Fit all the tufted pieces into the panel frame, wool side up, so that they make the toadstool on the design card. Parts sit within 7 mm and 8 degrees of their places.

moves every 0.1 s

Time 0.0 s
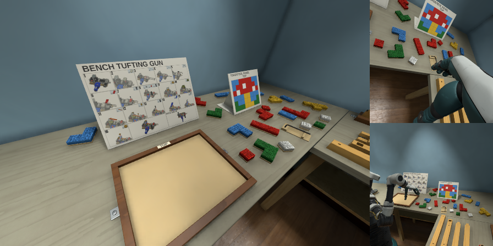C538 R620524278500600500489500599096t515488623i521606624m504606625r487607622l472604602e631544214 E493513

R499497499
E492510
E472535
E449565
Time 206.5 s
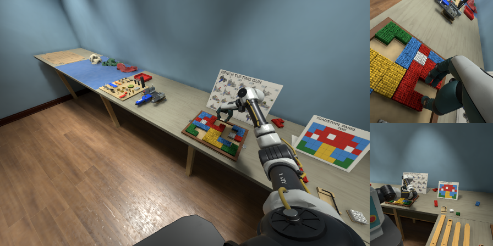C544 R566626393500600501420500560027t515526624i524568625m506569624r490540566l478539559e586595303 E474538

R469460495500514500500t500504499i500496499m500498500
R462464494500517500500t501510498i499492499m500494499r500501498l501501498
R458467493500518501500t500501500i500499500m500499500r500501500l501500500
R458467493500519501500t500504499i500499500m500498500r500500499l501500500
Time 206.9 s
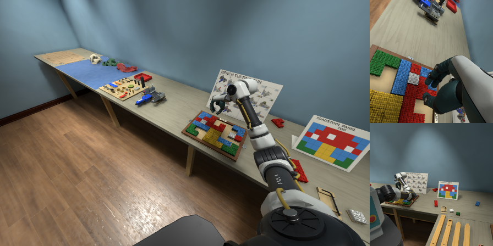C544 R550611391500600501438499578017t515532623i523563625m506565624r490540565l479539558e583598303 E474538

R457467493500519500500t499495501i500503501m500501501r500500501l500500501
R457467493500519500500r500500501l500500501
R459468493500519500500t500496501
R463471494500517500500
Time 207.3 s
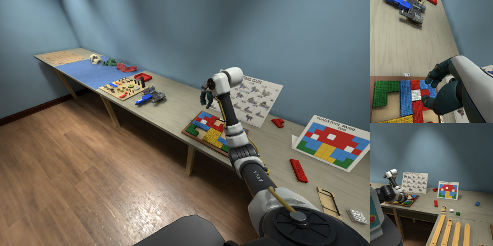C544 R533598389500600501462499593022t515528624i523565626m506565625r490540566l479539559e562604309 E474538

R471477495500513500500
R481485496500508499500
R491492497500504499500
hold
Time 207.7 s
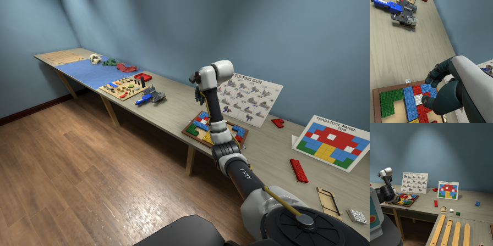C544 R526593388500600501472499596022t515528624i523565626m506565625r490540566l479539560e546603312 E474538

hold
R500499499500500500500
hold
R499498499 B501499498
B504495491
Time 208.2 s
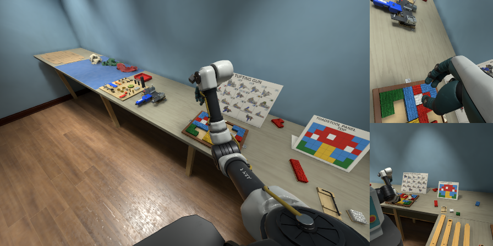C544 R526593388500600501472499596022t515528624i523565626m506565625r490540566l479539560e546603312 E474538

B508489480
B512483469
B515478459
B518473450
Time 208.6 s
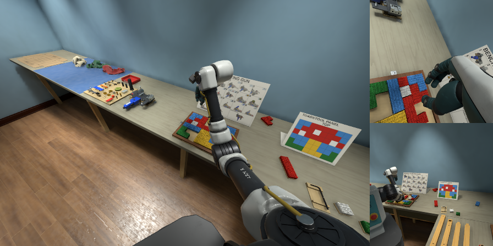C544 R527593388500600501472499596022t515528624i523565626m506565625r490540566l479539560e546603313 E474538

B521468442
B524465436
B526461430
B526459425
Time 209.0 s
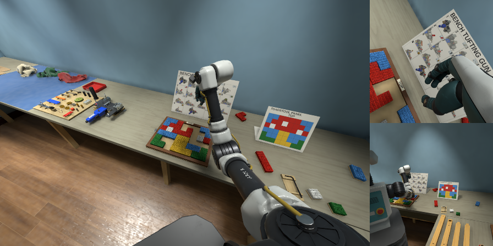C544 R527593388500600501472499596022t515528624i523565626m506565625r490540566l479539560e546603312 E474538

B527457423
B527457422
B527457423
B527458424
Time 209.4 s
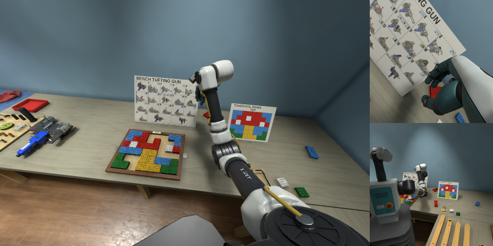C544 R526593387500600501472499596022t515528624i523565626m506565625r490540566l479539560e546603312 E474538

B526460428
B524463431
B522467438
B520471446
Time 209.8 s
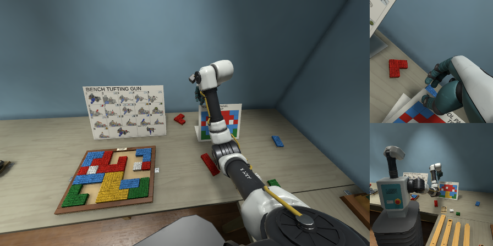C544 R526593387500600501472499596022t515528624i523565626m506565625r490540566l479539560e545603311 E474538

B517475454
B514480463
B510485473
B506491484
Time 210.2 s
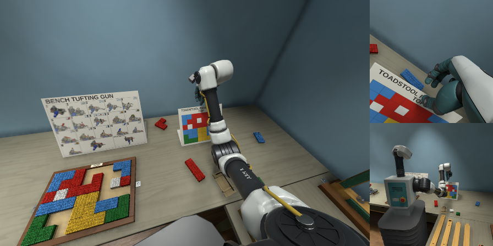C544 R526593387500600501472499596022t515528624i523565626m506565625r490540566l479539560e546603312 E474538

hold
hold
hold
hold
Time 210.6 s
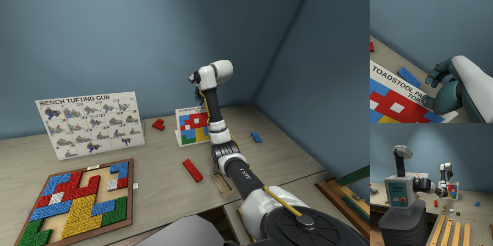C544 R526593387500600501472499596022t515528624i523565626m506565625r490540566l479539560e545603312 E474538

hold
hold
hold
hold
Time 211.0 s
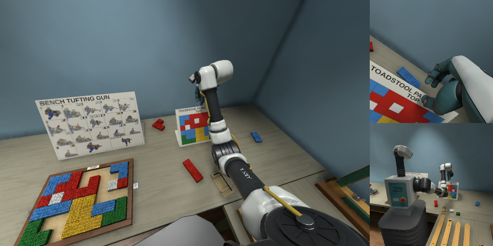C544 R526593388500600501472499596022t515528624i523565626m506565625r490540566l479539560e545603312 E474538

R499499498
R499504498
R498510498500501500500
R498515498
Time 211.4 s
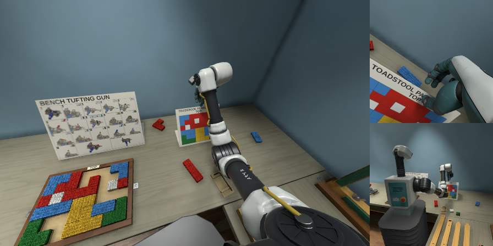C544 R526596388500600501473499596022t515528624i523565626m506565625r490540566l479539560e546605311 E474538

R498516498499500500500
R499515498
R499511499
R500506499
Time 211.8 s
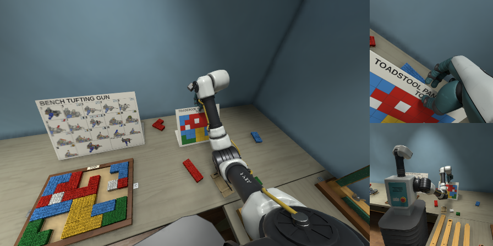C544 R525603387500600500473500596022t515528624i523565626m506565625r490540566l479539560e547608308 E474538

hold
hold
Rt500505500i500494500m500495500
hold
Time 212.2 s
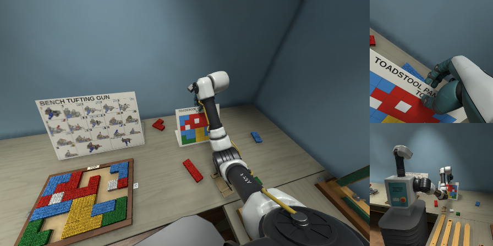C544 R526603387500600500473500596017t515531624i523562626m506563625r490540566l479539560e547608308 E474538

Ri500494500m500495500
Rt500504500i500494500m500495500
Ri500494500m500495500
Rt500504500i500494499m500495500
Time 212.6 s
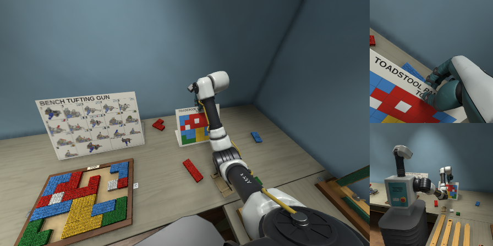C544 R526603387500600500473500596006t515535624i524555626m506557625r490540566l479539560e547608308 E474538

Rt500504500i500495499m500495500
Rt500504500i500499500m500495500
Rt500503499i499497499m500499499
Rt501511496i498493497m500496497r500500498l500500498
Rt502517493i498490496m499493495r500500497
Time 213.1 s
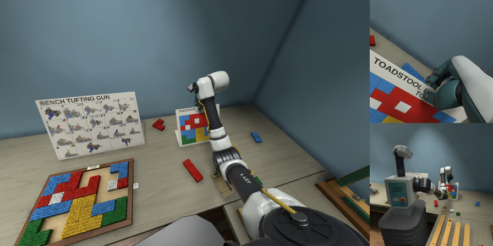C544 R526603387500600500473500596000t515538624i523553625m506553625r490540565l479539559e547608308 E474538

Rt502519493i498490496m499492496r500500497l501500497
R500498499t502518493i498490496m499492496r500500497
R504498501501498500500i497489496r500500497l501501497
R510498503501496500500r500500497
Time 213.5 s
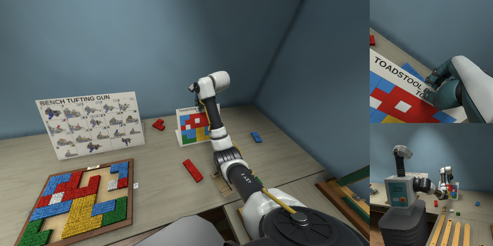C544 R527603388500600500471500596000t515539624i524553626m506553625r490540561l479540555e548608308 E474538

R518498506500495500500r500500497l500500498
R523498509500495500500r500500497l500500498
R525498510
R526498510
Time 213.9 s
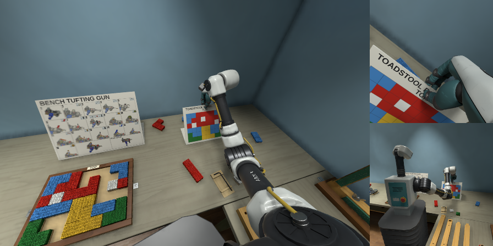C544 R537603392500600499466501594000t516538624i524553626m506552624r490540558l479540553e558605309 E474538

R526498510501499500500t501518493i497488495r500501498l500501499
R526498510
R526497511
R526497511r499501499l500501499
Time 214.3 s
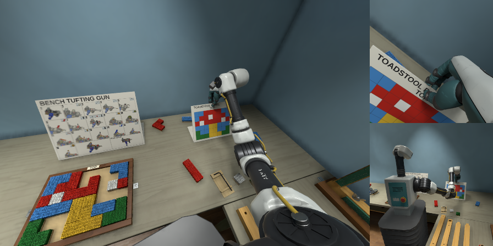C544 R548603398500600499466501594000t516538624i524553626m506552624r491541557l479541552e567600310 E474538

R526498510
R526498510
R526498510r500502499
R526497510
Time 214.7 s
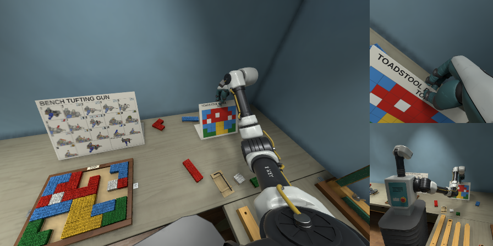C544 R559604402500600499465501594000t516538624i524553626m506552624r490543556l478542551e572595311 E474538

R526498510
R526498511
R526498511
R526497510
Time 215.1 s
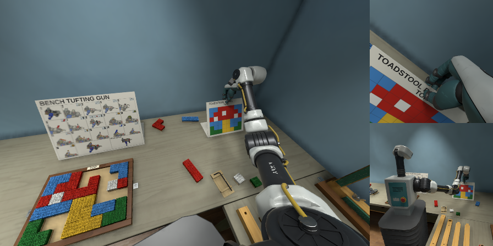C544 R571603408500600499465501594000t516538624i524553626m506552624r490543556l478542551e573589313 E474538

R526497509
R524498509t500518493m500494497
R519498507
R513498504t500513495i498491496m500495498
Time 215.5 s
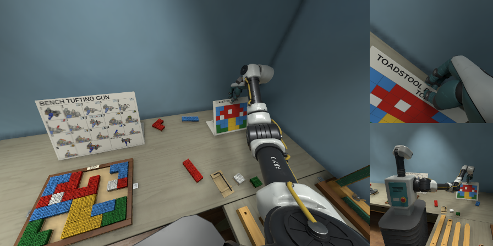C544 R580603412500600500465500594000t515539624i524553626m506553625r490543556l478542551e573582317 E474538

R506498501t500505499i499497499m500498499
Rt500499500i500501500m499501500
Rt500497500i500503500m500503500
Rt500495500i500505500m500505500
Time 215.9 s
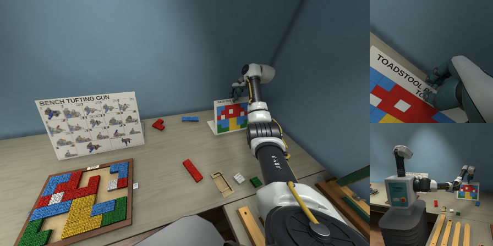C544 R581603412500600500465500594004t516536624i524556626m506555625r490543556l478542551e572580317 E474538

Rt500491500i500512500m500509500r500498504l500500503
Rt500494500i500509499l500499503
Rt500498500i500504499r500498507l501498506
Rr500500504l500499503
